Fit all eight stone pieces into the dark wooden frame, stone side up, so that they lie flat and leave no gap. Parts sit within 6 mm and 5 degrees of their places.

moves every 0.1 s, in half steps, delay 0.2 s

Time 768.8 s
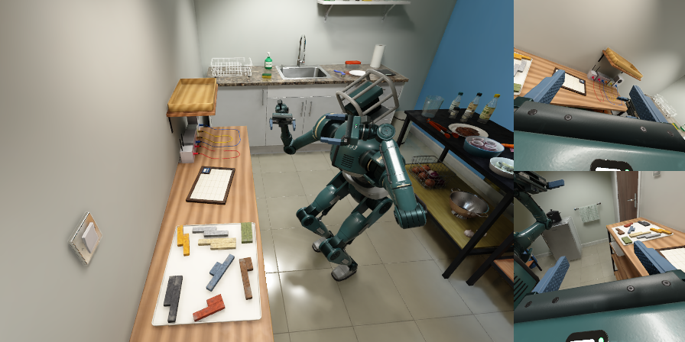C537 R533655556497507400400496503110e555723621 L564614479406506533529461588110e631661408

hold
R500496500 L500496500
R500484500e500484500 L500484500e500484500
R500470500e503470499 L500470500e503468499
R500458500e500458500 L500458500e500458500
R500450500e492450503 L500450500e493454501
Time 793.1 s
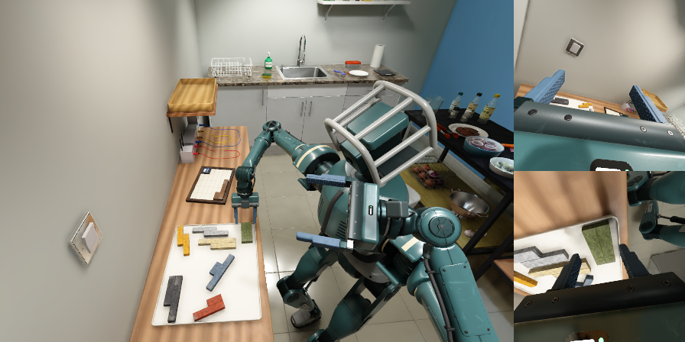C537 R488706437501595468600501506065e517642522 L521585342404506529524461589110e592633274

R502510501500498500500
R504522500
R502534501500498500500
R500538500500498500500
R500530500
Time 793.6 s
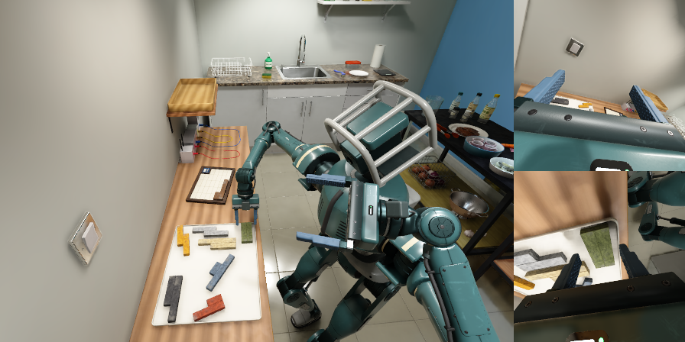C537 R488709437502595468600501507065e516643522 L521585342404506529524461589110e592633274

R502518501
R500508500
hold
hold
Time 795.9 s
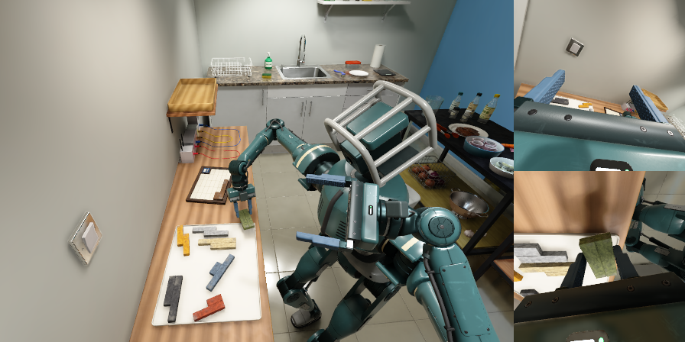C537 R485704446510595470594500533047e521640524 L521585342404506529524461589110e592633274

R489498537500462500500
R489498537500464500500
R489500537500464500500
R489500537501462498500
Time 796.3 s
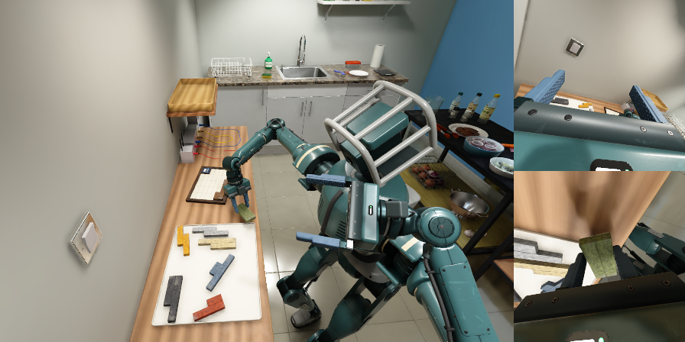C537 R482703455519595475579500561047e521640524 L521585342404506529524461589110e592633274

R489498537501462498500
R488498538500464500500
R488500538499464502500
R489500537500462500500
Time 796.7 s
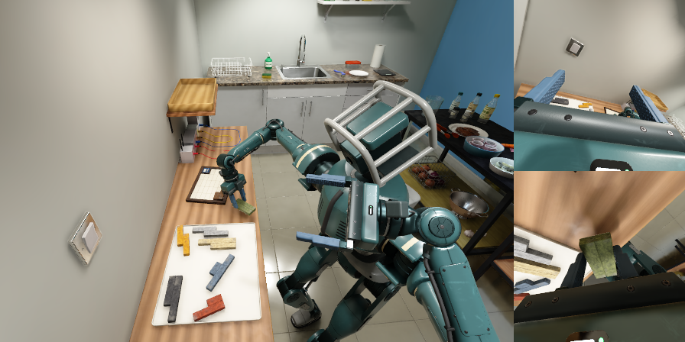C537 R480703463526595482559500581047e520640524 L521585342404506529524461589110e592633274

R489498537500462500500
R488498538500462500500
R488500538500464500500
R486500538500464500500
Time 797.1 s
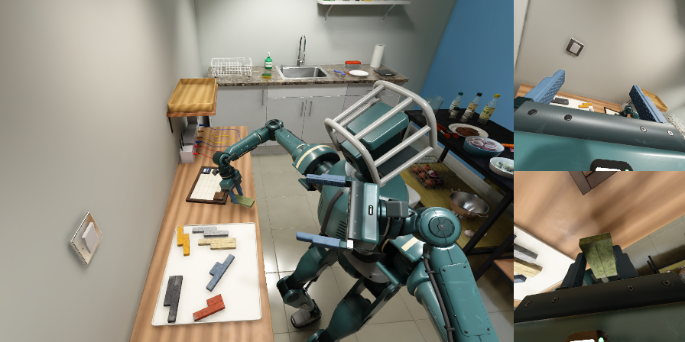C537 R478703470529595488537500593047e519641523 L521585342404506529524461589110e592633274

R486498538500464500500
R488498538500462500500
R488500538500462500500
R486500538500464500500
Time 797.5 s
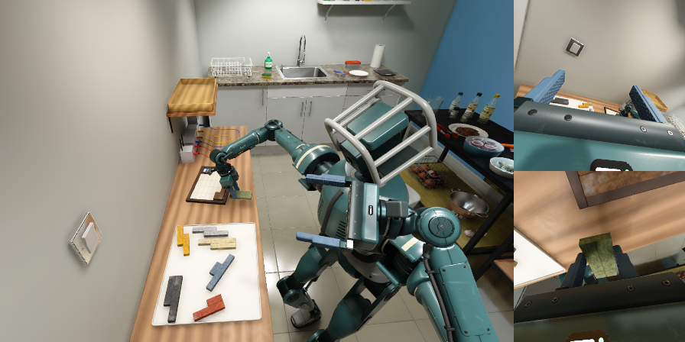C537 R475703479531595497510500599047e518641523 L521585342404506529524461589110e592633274

R486500538500464500500
R486498538500462500500
R485498539500462500500
R486498538500464500500
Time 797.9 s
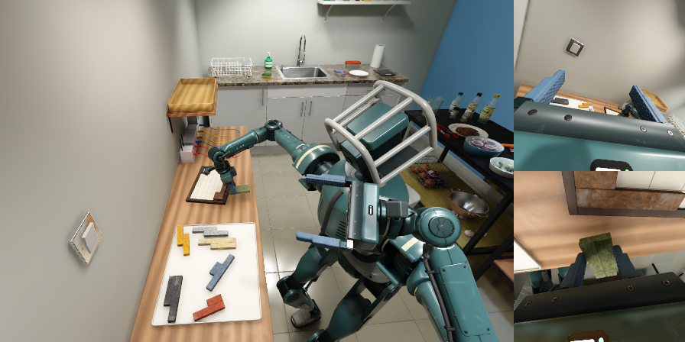C537 R471703488530595507478500598047e518641523 L521585342404506529524461589110e592633274

R486500538500464500500
R484500537502464501500
R484498537502462501500
R484498537500462500500
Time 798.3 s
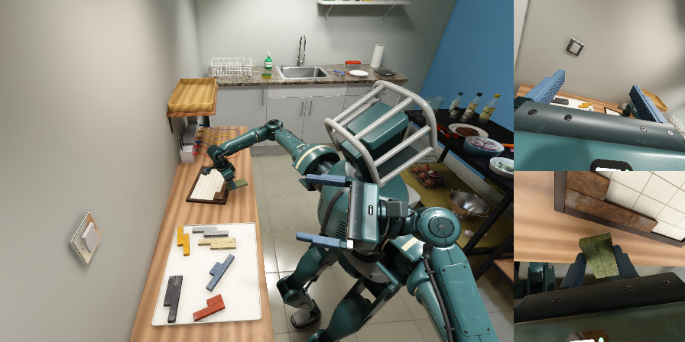C537 R468703496527595515452500588047e519641523 L521585342404506529524461589110e592633274

R486498538500464500500
R484500537500464500500
R484498537500462500500
R484498537500462500500
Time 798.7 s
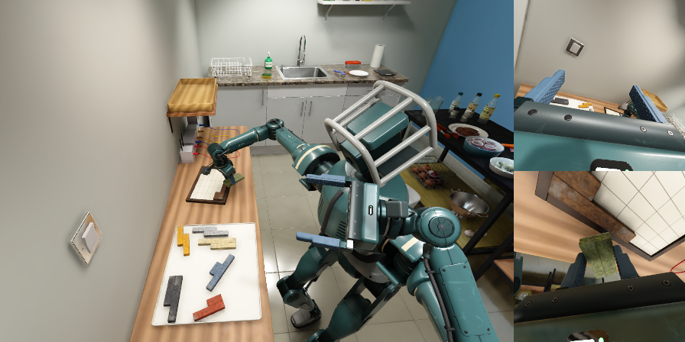C537 R465703505521595523429499571047e520640524 L521585342404506529524461589110e592633274

R484498537500464500500e508502506
R484500537500464500500e510502507
R482500536500464500500e510500507
R484500537500464500500
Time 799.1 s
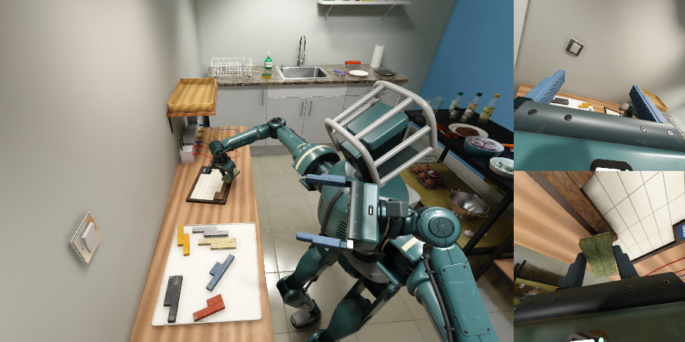C537 R462703512515595527414499551047e522639525 L521585342404506529524461589110e592633274

R484502537500464500500
R483508539500468500500
R483512539500474500500
R488516528500484500500
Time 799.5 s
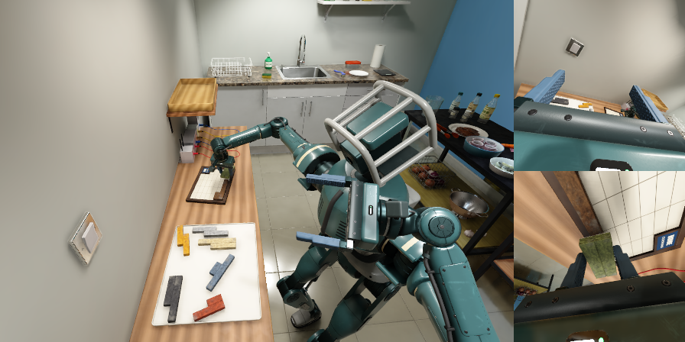C537 R457704521506595530402499522047e525639526 L521585342404506529524461589110e592633274

R494516515
R498510506
hold
R500500500502500501500
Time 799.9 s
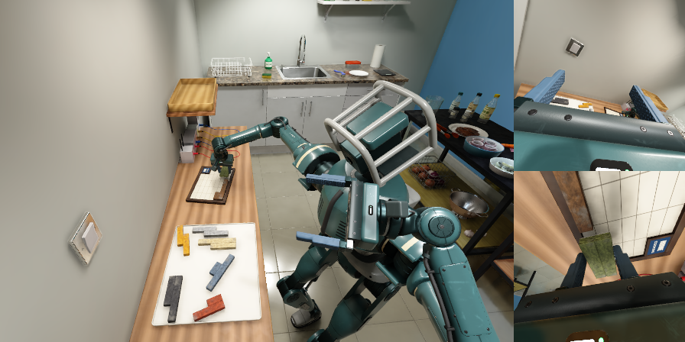C537 R455707527502595530400499509047e525639526 L521585342404506529524461589110e592633274

hold
hold
R502506501
R503516499
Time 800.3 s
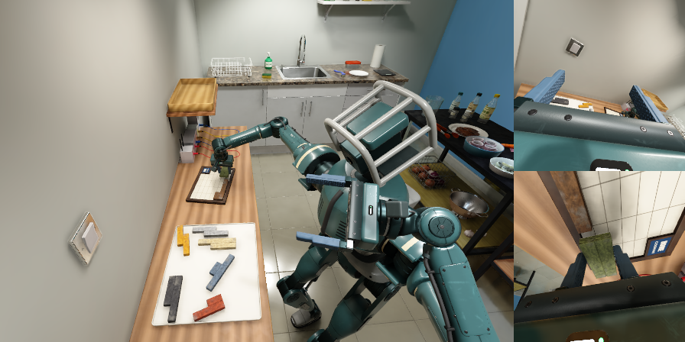C537 R455708527502595531400499509047e525639526 L521585342404506529524461589110e592633274

R503520499
R500520500
R500518500
R500516500
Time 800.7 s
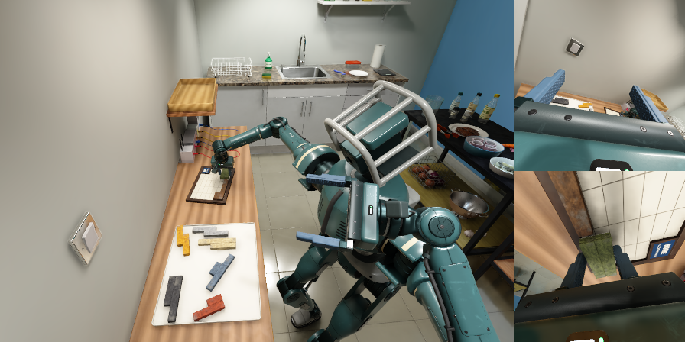C537 R455711527502595531400499510047e525639526 L521585342404506529524461589110e592633274

R500508500
hold
R500500500500500500500
hold
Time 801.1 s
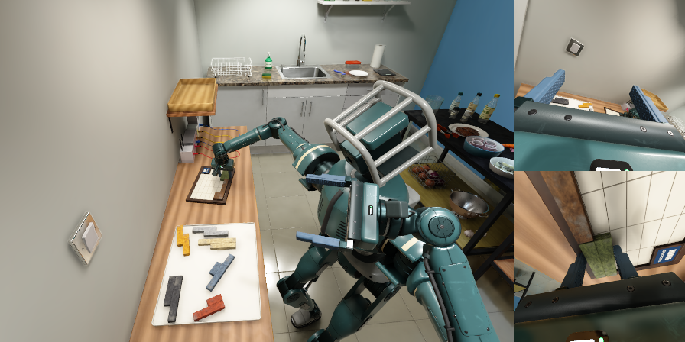C537 R455714527502595531400499510047e524639526 L521585342404506529524461589110e592633274

R500500500500500500510
R500500500500500500507
hold
hold
hold
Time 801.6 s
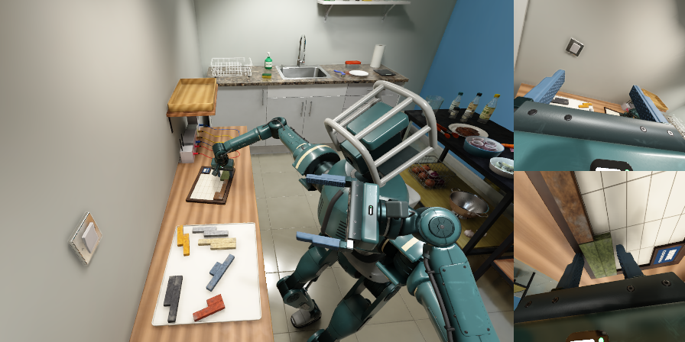C537 R455714527502595531400499510054e524639526 L521585342404506529524461589110e592633274

hold
R500486500
R500472496500500500540
R500462480498500499540
R501460461494498499540
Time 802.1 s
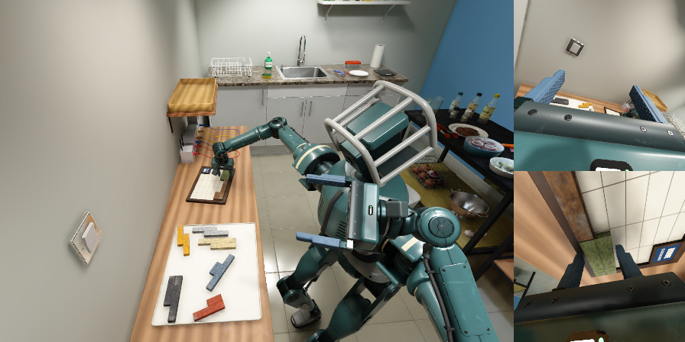C537 R455712527502595531400499510054e524639526 L521585342404506529524461589110e592633274

R501468431487496501540
R500480404480496500537
R499492391478496501500
R500498389478496501500
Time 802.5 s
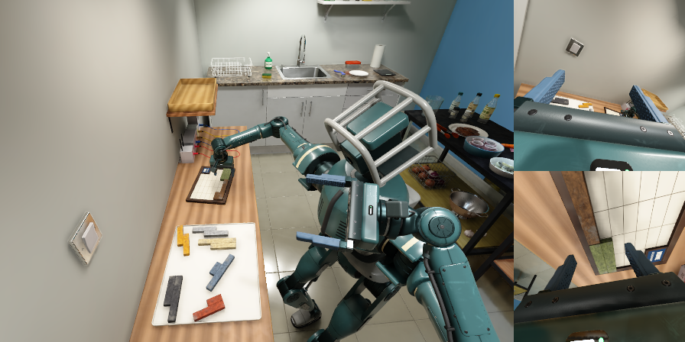C537 R455704516501597524400499508087e525638526 L521585342404506529524461589110e592633274

R500502387478494501500
R500502387476494501500
R502502388476494501500
R501500390476494501500
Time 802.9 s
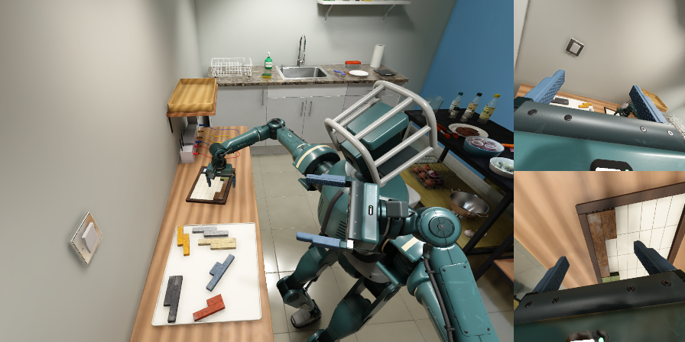C537 R455704491499600507400499504110e521640524 L521585342404506529524461589110e592633274

R501500390476494501500
R500500387477496499500
R500500387477496499500
R501500390476494501500
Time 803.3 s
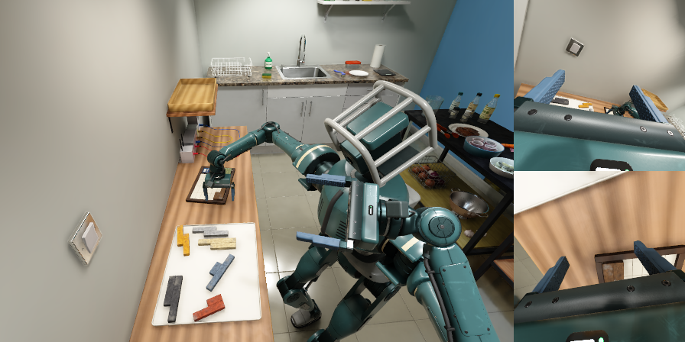C537 R456704467499599490400499500110e515643521 L521585342404506529524461589110e592633274

R501500390476494501500e462512473
R502500394478496499500e460510467
R501500407483496499500e463508469
R501504426489496500500e469510471
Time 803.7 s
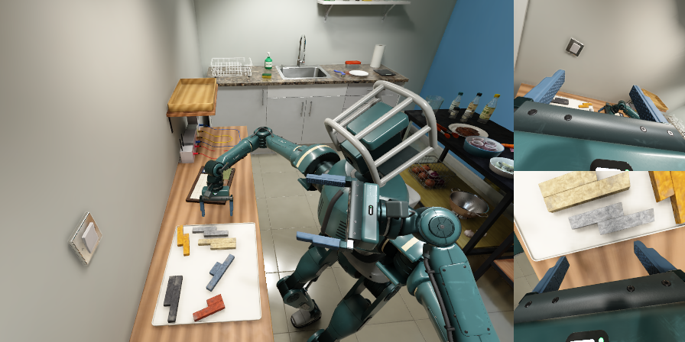C537 R456704442501596472400499496110e506646515 L521585342404506529524461589110e592633274

R500508454494498499500
R499510476
R500508489
hold
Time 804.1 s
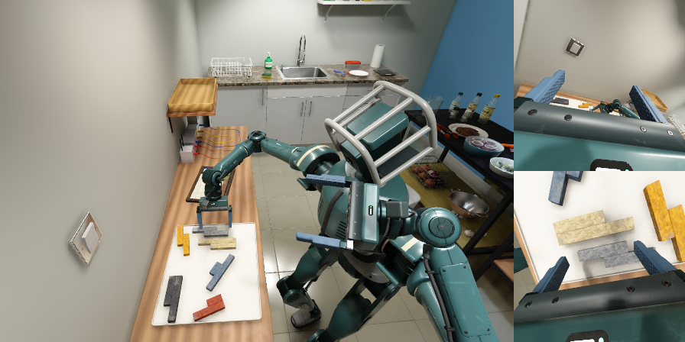C537 R456705429502594466400500494110e499648509 L521585342404506529524461589110e592633274

hold
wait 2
R499510502
R497522503
R497534503
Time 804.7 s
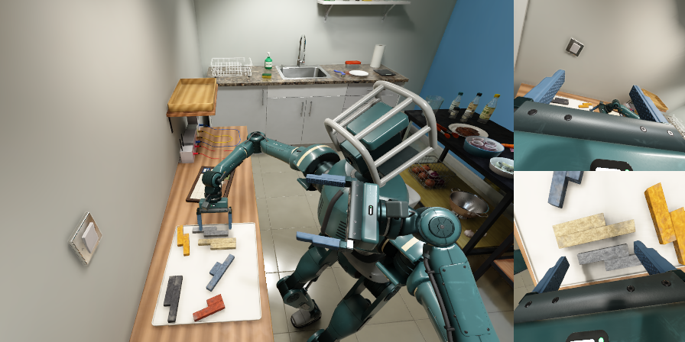C537 R456706428502594465400500494110e498649508 L521585342404506529524461589110e592633274

R497538501499502502500
R500530500
R500518500
R500508500
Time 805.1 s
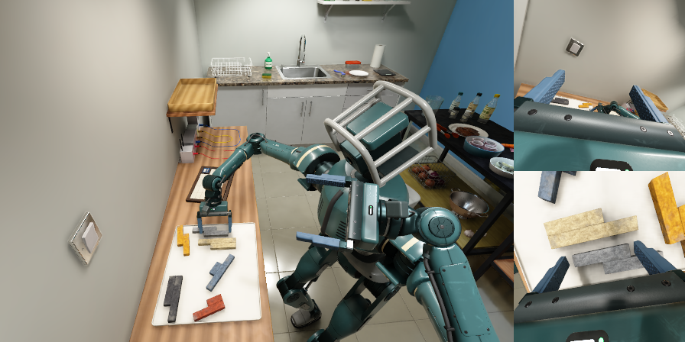C537 R456712428501594465400499494110e498650508 L521585342404506529524461589110e592633274

hold
hold
R500500500500500500484
hold
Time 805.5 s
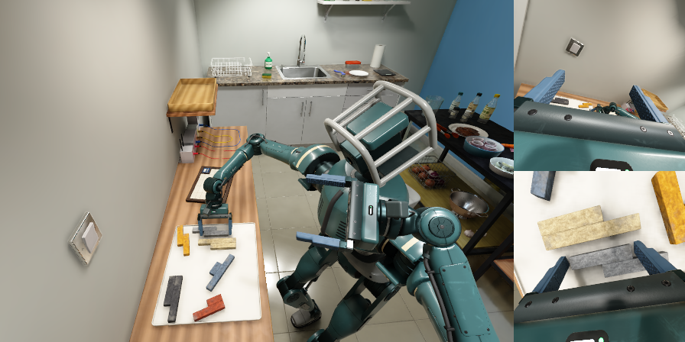C537 R456715428501594465400499495110e498651508 L521585342404506529524461589110e592633274

hold
hold
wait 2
R500486500
R499472502
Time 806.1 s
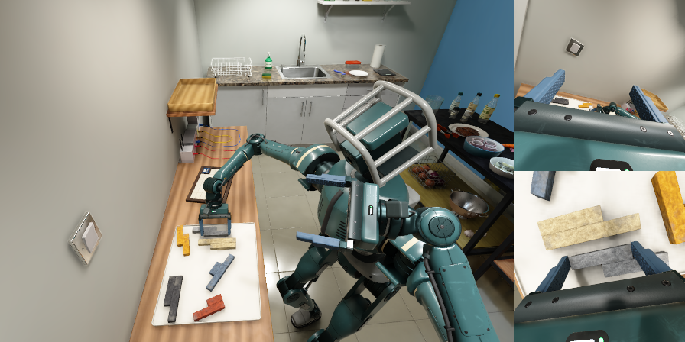C537 R456715428501594465400499495103e498651508 L521585342404506529524461589110e592633274

R496460509500504500500
R496456520500512500500
R494466530500522500500
R491480537500530500500
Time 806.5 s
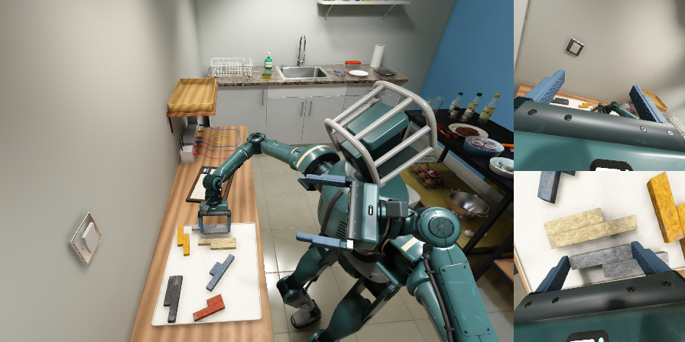C537 R456710429501594465400499496102e499650509 L521585342404506529524461589110e592633274

R488488543500534500500
R488492547500536500500
R488496547500538500500
R488498547500538500500
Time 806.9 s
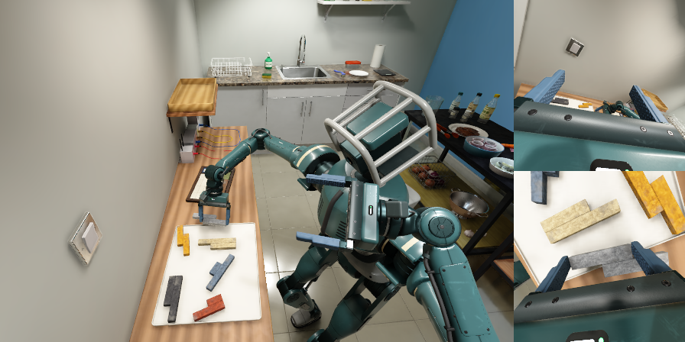C537 R454704437494594466401500516102e504647514 L521585342404506529524461589110e592633274

R488498547502538501500
R490498548502538501500
R490500548500538500500
R490500548500536500500
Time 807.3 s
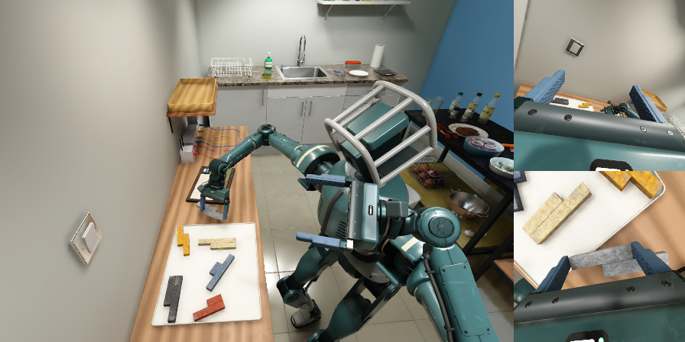C537 R451704446486594468409500541102e511644519 L521585342404506529524461589110e592633274

R490500550500536500500
R490498550500538500500
R490498550500538500500
R490500548502538501500
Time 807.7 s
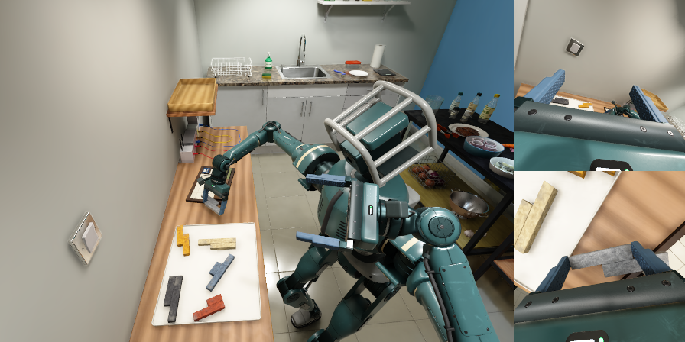C537 R449704458477594474426500567102e517642522 L521585342404506529524461589110e592633274

R490500548502538501500
R490498548500538500500
R490498550500538500500
R490500550500536500500
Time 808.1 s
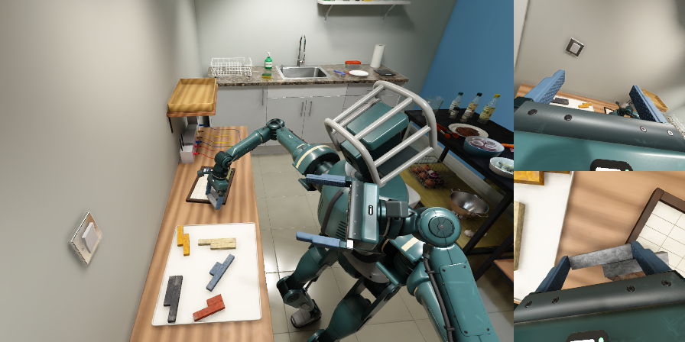C537 R447704468470594482449500586102e521640524 L521585342404506529524461589110e592633274

R491500551502536501500
R492498549502538501500
R492498549500538500500
R492500549500536500500
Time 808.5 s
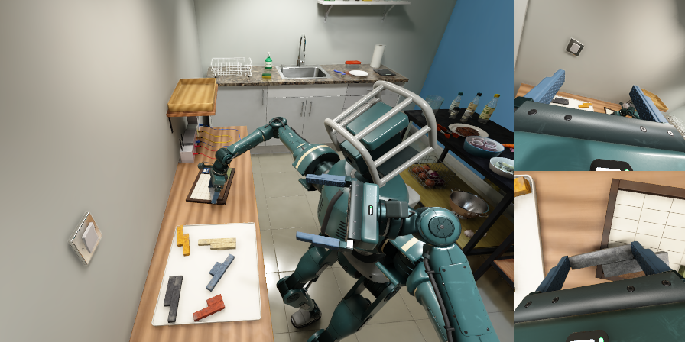C537 R444704479466594491475501597102e524639526 L521585342404506529524461589110e592633274

R493504547500532500500
R493508543502526501500
R496514531502516501500
R499516517
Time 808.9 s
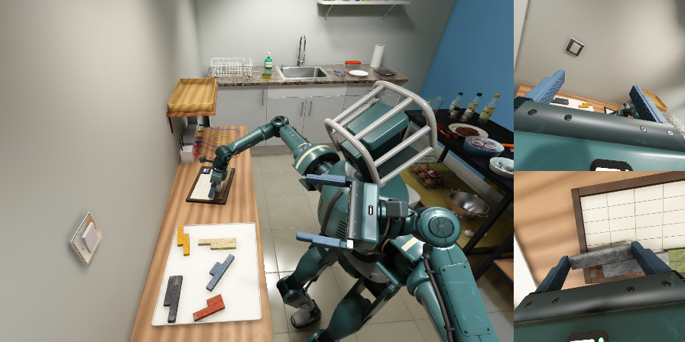C537 R443704490465594500502501600102e526638526 L521585342404506529524461589110e592633274

R499510508500502500500
R499502502
hold
hold
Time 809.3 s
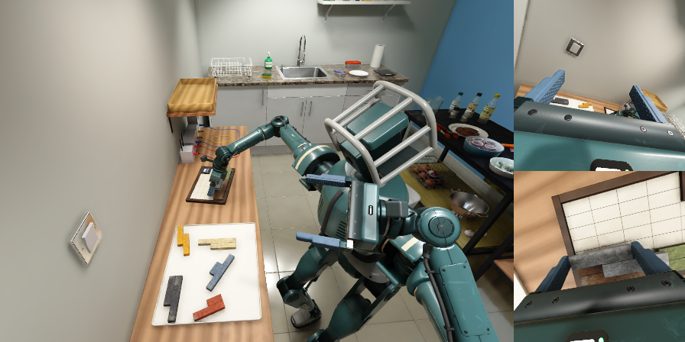C537 R442707495465594503510501600102e526637526 L521585342404506529524461589110e592633274

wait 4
R501498498
hold
hold
hold
R500508500
R500518500
